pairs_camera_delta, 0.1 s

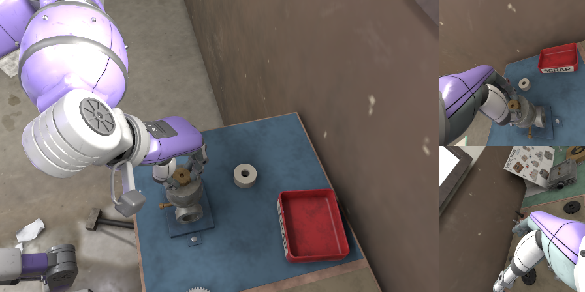R 16 246 248, 74 -34 58, 50 86 -12, 96, tips 15 -12 123, 21 106 124, 4 106 125, -13 107 122. L -57 46 545, 0 55 83, -73 57 -38, 18, tips 17 -30 124, 25 -61 125, 7 -65 125, -10 -42 57. Camera 611, 1 -55 -84

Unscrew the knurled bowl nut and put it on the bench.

R: position x=+0 y=-1 z=+0 rotation rx=+0.0 ry=+0.0 rz=-0.1 | L: position x=-1 y=-2 z=+1 rotation rx=+0.7 ry=-13.0 rz=-19.0 grip=-15 thumb thumb_x=+0 thumb_y=-29 thumb_z=-12 index index_x=-3 index_y=+13 index_z=-5 middle middle_x=-1 middle_y=+15 middle_z=-6 ring ring_x=+0 ring_y=-1 ring_z=-1
